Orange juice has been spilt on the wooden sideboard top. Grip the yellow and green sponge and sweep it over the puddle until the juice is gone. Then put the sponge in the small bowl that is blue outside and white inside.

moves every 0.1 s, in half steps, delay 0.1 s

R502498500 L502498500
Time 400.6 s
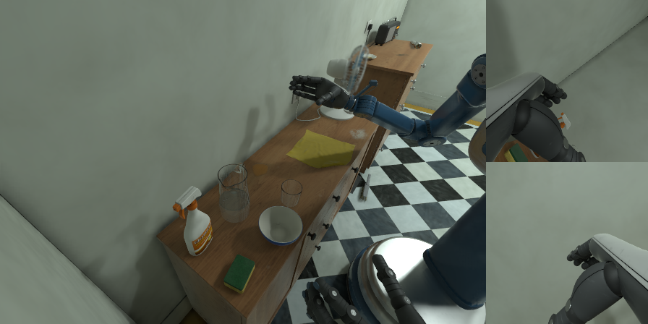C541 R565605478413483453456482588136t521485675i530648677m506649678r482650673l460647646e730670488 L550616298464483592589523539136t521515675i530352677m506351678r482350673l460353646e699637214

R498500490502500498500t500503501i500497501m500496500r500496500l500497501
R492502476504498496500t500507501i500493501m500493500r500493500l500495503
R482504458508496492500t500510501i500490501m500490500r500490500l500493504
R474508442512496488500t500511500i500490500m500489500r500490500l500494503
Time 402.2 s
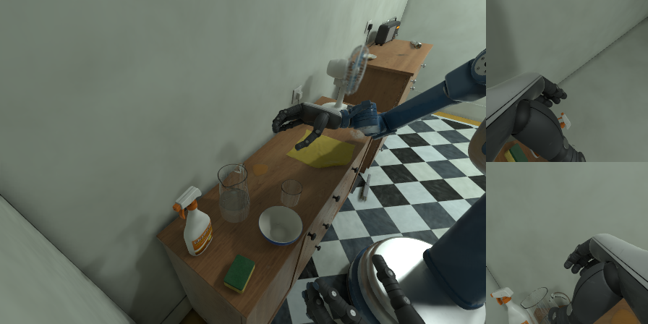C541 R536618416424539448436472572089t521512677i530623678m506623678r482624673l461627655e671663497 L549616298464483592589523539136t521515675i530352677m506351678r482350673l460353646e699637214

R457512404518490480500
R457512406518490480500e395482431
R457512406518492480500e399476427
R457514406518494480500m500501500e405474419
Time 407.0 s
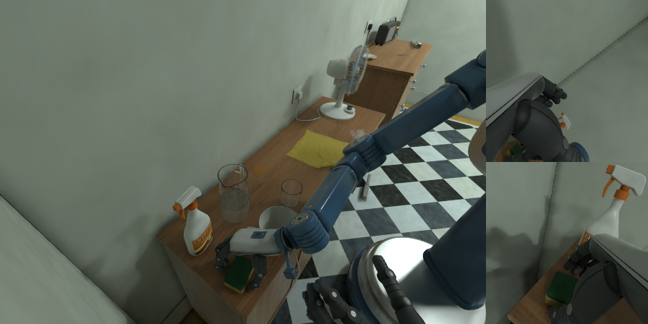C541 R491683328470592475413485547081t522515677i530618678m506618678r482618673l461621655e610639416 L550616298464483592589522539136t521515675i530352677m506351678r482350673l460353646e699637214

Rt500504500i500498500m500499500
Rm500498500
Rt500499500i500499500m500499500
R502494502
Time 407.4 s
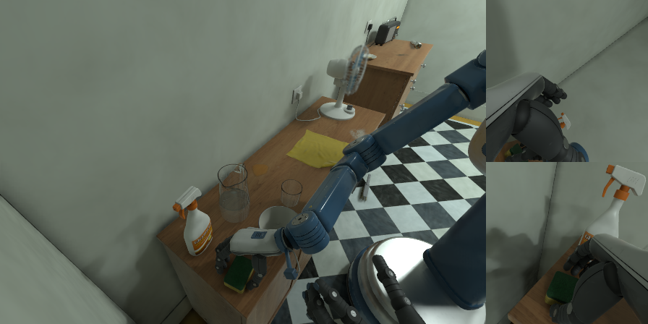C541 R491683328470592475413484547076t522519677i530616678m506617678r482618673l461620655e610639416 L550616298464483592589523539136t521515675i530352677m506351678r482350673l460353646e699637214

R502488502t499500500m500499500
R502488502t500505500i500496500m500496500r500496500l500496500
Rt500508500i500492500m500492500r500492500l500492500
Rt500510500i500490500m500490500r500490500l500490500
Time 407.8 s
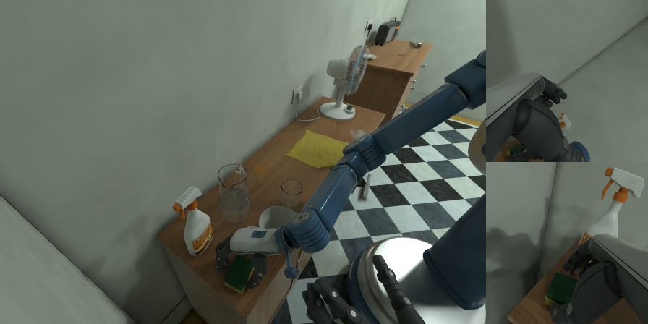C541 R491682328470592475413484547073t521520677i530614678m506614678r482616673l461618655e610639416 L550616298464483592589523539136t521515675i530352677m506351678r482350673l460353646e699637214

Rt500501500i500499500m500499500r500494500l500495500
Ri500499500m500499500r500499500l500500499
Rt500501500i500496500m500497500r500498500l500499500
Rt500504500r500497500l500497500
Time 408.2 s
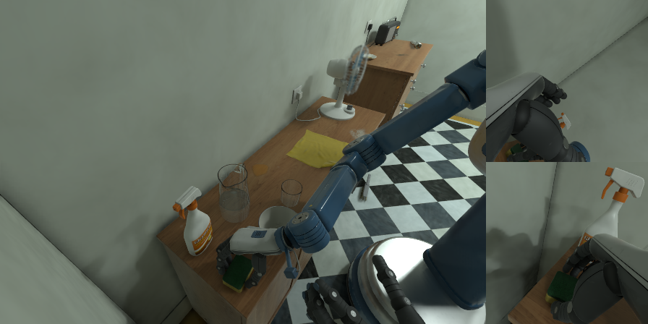C541 R491682328470592475413484547065t521523677i530609678m506609678r482609673l461611655e610639416 L550616298464483592589523539136t521515675i530352677m506351678r482350673l460353646e699637214

Rm500496500
Rt500502500m500499500r500496500l500496500
Rt500506499i500496499m500498499r500494500l500494500
Rt500510499i500494499m500497499r500494500
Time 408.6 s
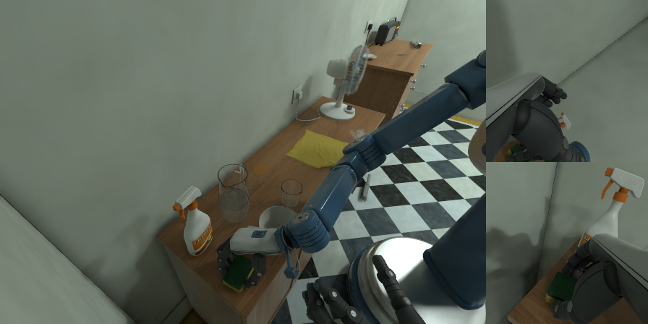C541 R491682328470592475413484547059t522525677i530605678m506606678r482605673l461607655e610639416 L550616298464483592589523539136t521515675i530352677m506351678r482350673l460353646e699637214

Rt500511498i500494499l500496500
Rt500509499m500497500r500497500l500498500
Rt500505499m500497500r500496500l500498500
Rt500502500l500498500
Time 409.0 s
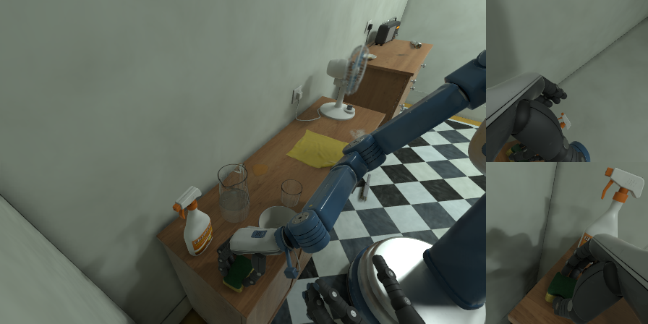C541 R491682328470592475413484547049t522532676i530601678m506603678r482601673l461602655e610639416 L550616298464483592589523539136t521515675i530352677m506351678r482350673l460353646e699637214

Rt499501500i500498500l500498500
Rt499500500i500499500r500497499l500498500
R502482502
R502462502t499501500
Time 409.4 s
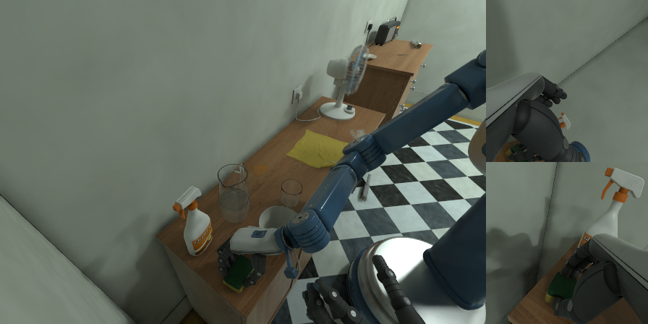C541 R491681328470592475413484547051t522529676i530601678m506602678r482598673l461600655e610639416 L550616298464483592589523539136t521515675i530352677m506351678r482350673l460353646e699637214

R506440506r500498500
R514424512t499502500
R526416518500502500500e486486518
R540418526t500502500e490492528
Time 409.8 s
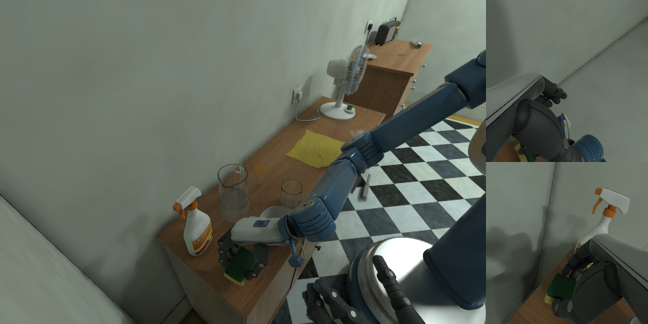C541 R493668330470592475413484547052t522527677i530601678m506602678r482598673l461599655e609637418 L550616298464483592589523539136t521515675i530352677m506351678r482350673l460353646e699637214

R554424538500504498500e498502534
R568430545500506498500e504510538
R572438555500508498500e506512542
R573444563500508498500e506512546
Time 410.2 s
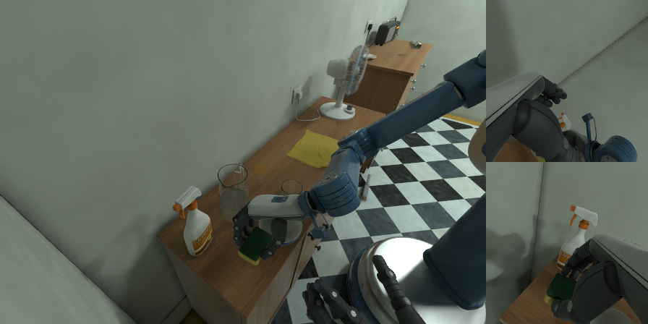C541 R505652338468591476416483551053t522526677i530601678m506602678r482597673l461599655e609639427 L550616298464483592589523539136t521515675i530352677m506351678r482350673l460353646e699637214

R567454575502506496500
R559464586502506496500
R551474596500508496500
R545482602500508496500e517510570
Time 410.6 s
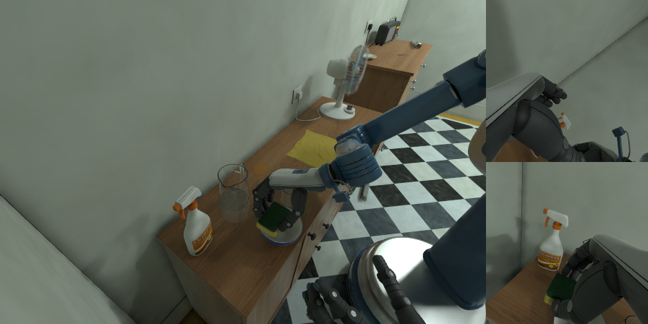C541 R519643355466591477419483556053t522526677i530601678m506602678r482597673l461599655e611643440 L550616298464483592589523539136t521515675i530352677m506351678r482350673l460353646e699637214

R539488606502506496500e519506576
R535490608502506496500e523508576
R531496608502508496500e527508576
R527500610502508498500e531506576
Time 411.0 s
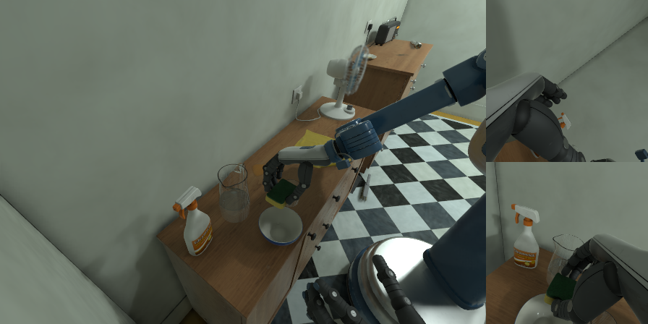C541 R526640377466592479421484560053t522526677i530601678m506602678r482597673l461599655e617646457 L550616298464483592589523539136t521515675i530352677m506351678r482350673l460353646e699637214

R523504612502508498500e537506578
R521508612500508498500e539504578
R517512612500508498500e543502578
R513514612502508498500e545498578
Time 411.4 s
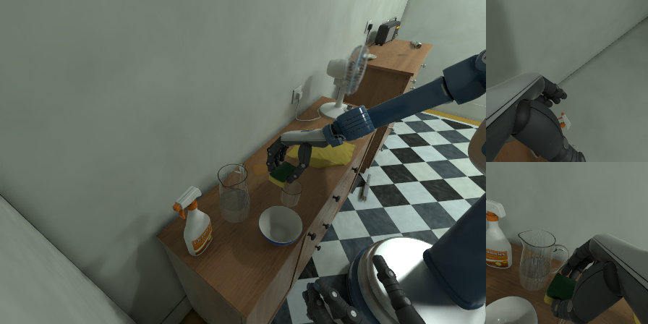C541 R531642401465592481425485564053t522526677i530601678m506602678r482597673l461599655e625648475 L550616298464483592589523539136t521515675i530352677m506351678r482350673l460353646e699637214

R505520610502508500500e549496574
R499526608500508500500e549494570
R491536604500508498500e547494562
R481542598502508500500e542494552
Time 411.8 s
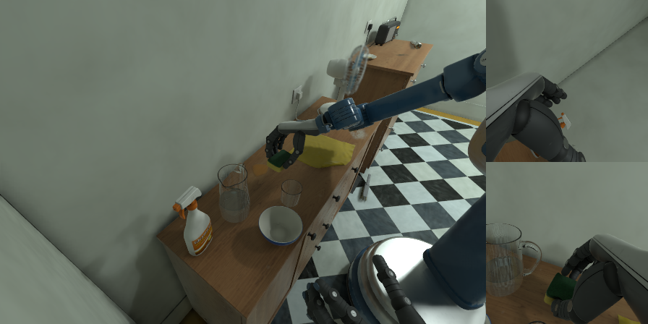C541 R531647424464592483428485568053t522526677i530601678m506602678r482597673l461599655e636647492 L550616298464483592589523539136t521515675i530352677m506351678r482350673l460353646e699637214

R469550590502508500500e536496540
R461556582500510502500e528498528
R463558568500508502500
R466554558502508502500
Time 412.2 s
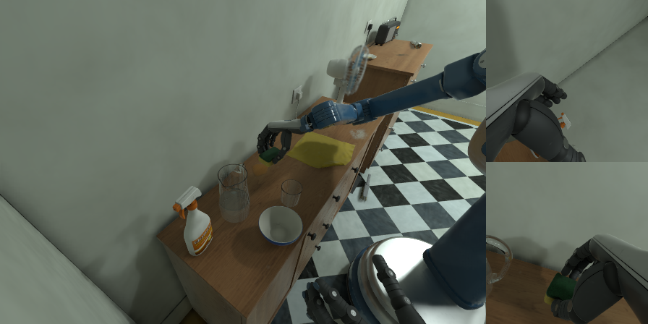C541 R523658443464592485432485572053t522526677i530601678m506602678r482597673l461599655e645646502 L550616298464483592589523539136t521515675i530352677m506351678r482350673l460353646e699637214

R476548542
R484542528
R490540518500502502500
R494540512
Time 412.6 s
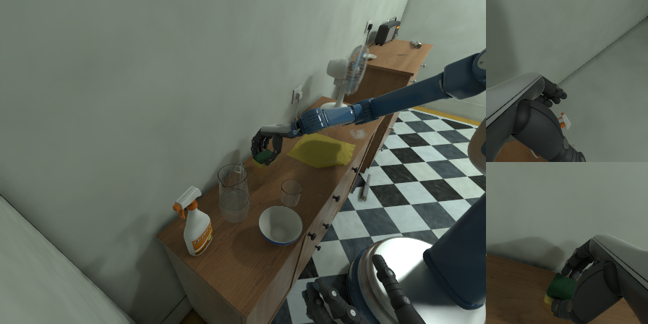C541 R518669451464592486434485574053t522526677i530601678m506602678r482597673l461599655e648647504 L550616298464483592589523539136t521515675i530352677m506351678r482350673l460353646e699637214

R496540508e506508496
R498542506e506506496
R500540502
R502534500
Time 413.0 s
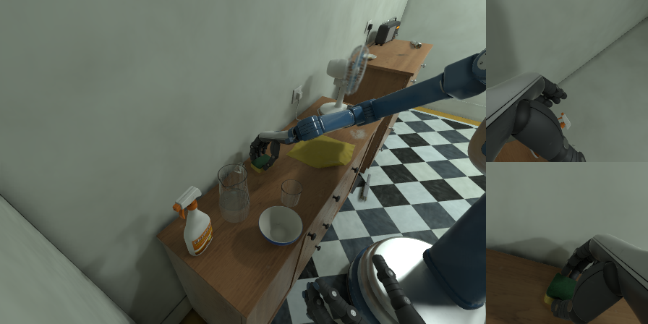C541 R517678453464592486434485574053t522526677i530601678m506602678r482597673l461599655e651648504 L550616298464483592589523539136t521515675i530352677m506351678r482350673l460353646e699637214

R502520500
hold
hold
R506502518
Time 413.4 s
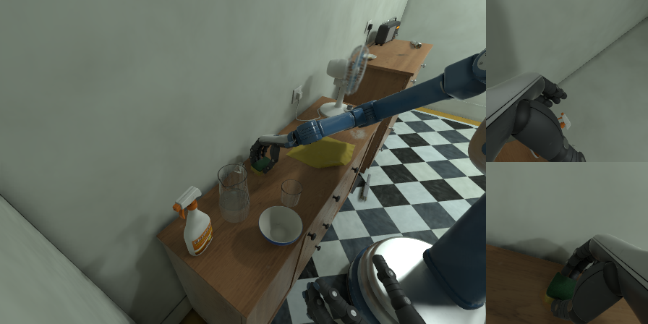C541 R517682453463592486435485574053t522526677i530601678m506602678r482597673l461599655e652650503 L550616298464483592589523539136t521515675i530352677m506351678r482350673l460353646e699637214

R510502534
R502500546
R488500544
R474500518
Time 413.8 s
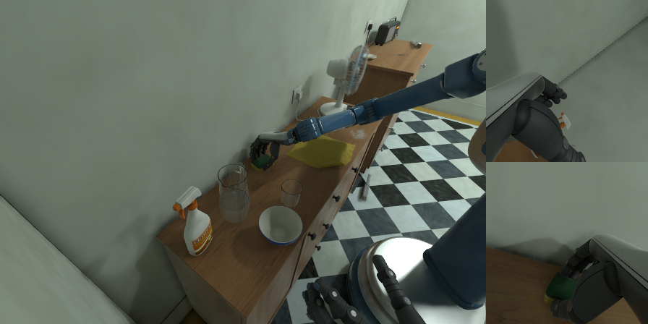C541 R517682460463592486435485574053t523526677i530601678m506601678r482597673l461599655e655649506 L550616298464483592589523539136t521515675i530352677m506351678r482350673l460353646e699637214

R468498488e466500476
R466498468
R470498462
R478498456
